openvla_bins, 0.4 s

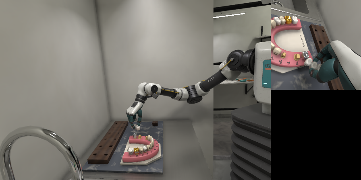R 3 205 927, 9 98 19, -78 19 -59, 9, tips 15 30 124, 15 62 125, 7 44 63, -10 42 57, -21 40 51. Base. Camera 486, -9 -98 -19

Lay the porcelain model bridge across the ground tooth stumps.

149 131 97 123 70 116 0 128 128 128 128 128 128 128 128 128 128 128 128 128 129 127 128 128 128
